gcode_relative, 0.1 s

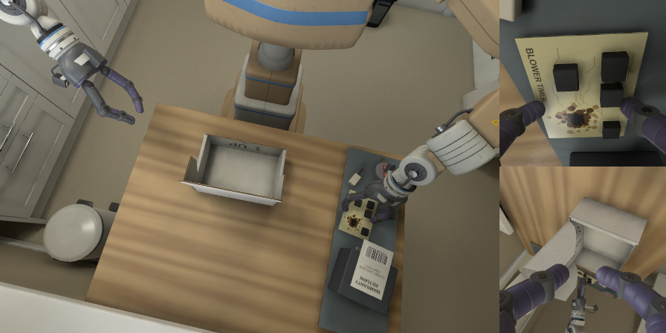R 430 -271 1051, 33 65 -69, -90 0 -43, 22, tips 0 -20 146, 0 19 146. L 504 320 861, 34 -7 -94, 19 98 -1, 64, tips 0 40 146, 0 -40 146. Base. Camera 641 5 1547, -28 -1 -96, -20 98 5

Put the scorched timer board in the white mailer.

T1 G91 G1 X0.0 Y0.0 Z0.0 A0.0 B0.0 C0.0 S23.1
T2 G91 G1 X-0.5 Y-0.1 Z2.0 A0.0 B0.0 C0.0 S48.7
